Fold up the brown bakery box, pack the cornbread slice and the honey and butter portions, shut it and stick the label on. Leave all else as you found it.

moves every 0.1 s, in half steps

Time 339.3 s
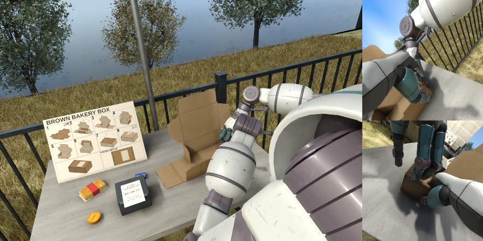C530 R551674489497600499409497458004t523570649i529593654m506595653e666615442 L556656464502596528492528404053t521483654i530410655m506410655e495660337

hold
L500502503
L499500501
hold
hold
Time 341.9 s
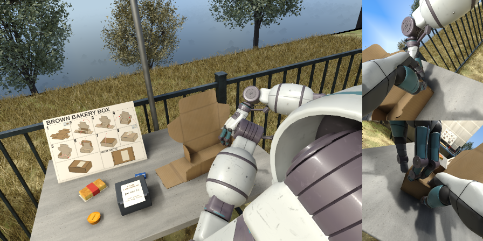C530 R551674488497600500409498458004t522570648i529593654m505595653e666615442 L555657463501595532493532406018t523449652i530410655m505410655e495661333

Lt500494498m503505500
Lt499493497
Lt498493496
Lt498494496m500507502
Lt498496497m499508502
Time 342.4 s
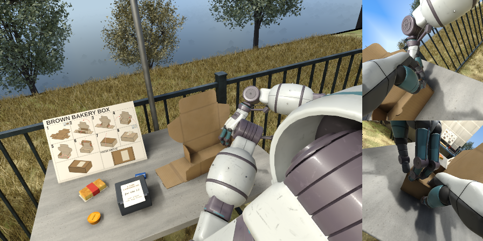C530 R551674489498600500409498458004t522570648i529593654m505595653e666615442 L555657463501595532494532405013t522443649i530410655m507409654e495661333

hold
hold
hold
Rt502513493i500489499m501498500
Rt502509495i500491499m501500500
Rt501507496i500493499m500501500
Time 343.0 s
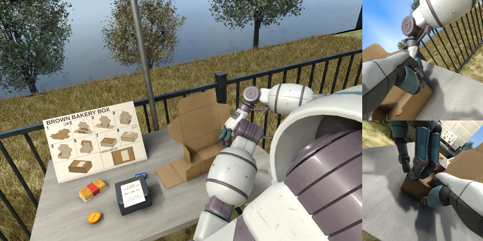C530 R551674489498600500409498458005t522570648i529594654m506596654e666615442 L555657463501595532494532405012t522443648i530410655m506410654e495661333

Rt501505498i500494500m500501500
Rt501504498i500495499m500501500
Rt501504499i500496500m500501500
Rt501504498i500497500
Rt501503498i500498500m500501500 L500540503
